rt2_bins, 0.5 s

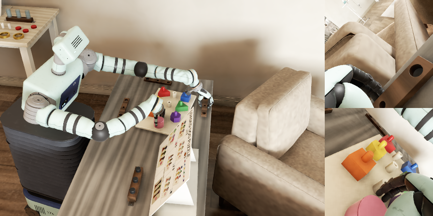R 590 114 53, 1 0 -100, 2 100 0, 64, tips 13 0 105, 18 77 105, 3 78 106. L 780 353 16, 0 0 -100, -98 -17 0, 25, tips 13 -20 104, 17 -57 105, 4 -58 105. Base. Camera 1057 -1238 1260, -25 74 -62, 95 32 1

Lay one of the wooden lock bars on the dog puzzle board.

0 130 102 180 128 128 130 51 128 128 128 128 128 128 128 128 128 117 124 171 128 128 55 224 128 128 128 128 128 128 128 128 128 128 128 128
